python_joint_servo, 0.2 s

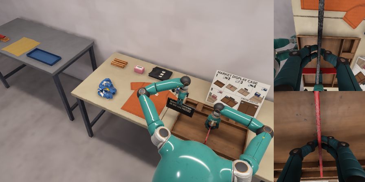R joints 113 45 -74 102 94 -90 -8, 469 -24 878, 0 1 -100, 0 100 1, 2, tips 0 -9 145, 12 10 146, -12 10 147. L joints 112 78 -57 109 -72 106 60, 461 236 1019, 0 0 -100, 100 -1 0, 2, tips 0 8 145, 12 -11 146, -12 -11 146. Torso joints 388. Base. Camera -577 25 2176, 61 35 -71, 48 -88 -1
right.servo_j([1.972, 0.782, -1.288, 1.781, 1.635, -1.564, -0.139])
right.gripper.move(0.002)
right.move_thumb(0.000, -0.009, 0.145)
right.move_index(0.012, 0.010, 0.146)
right.move_middle(-0.012, 0.010, 0.147)
left.servo_j([1.957, 1.365, -0.991, 1.899, -1.257, 1.853, 1.052])
left.gripper.move(0.002)
left.move_thumb(0.000, 0.008, 0.145)
left.move_index(0.012, -0.011, 0.146)
left.move_middle(-0.012, -0.011, 0.146)
torso.move(0.388)
base.move(0.000, 0.000, 0.000)

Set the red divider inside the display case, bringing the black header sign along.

right.servo_j([1.964, 0.784, -1.289, 1.785, 1.628, -1.556, -0.140])
right.gripper.move(0.000)
right.move_thumb(0.000, 0.015, 0.132)
right.move_index(0.012, -0.011, 0.135)
right.move_middle(-0.012, -0.013, 0.135)
left.gripper.move(0.000)
left.move_thumb(0.000, -0.015, 0.132)
left.move_index(0.012, 0.009, 0.137)
left.move_middle(-0.012, 0.009, 0.137)
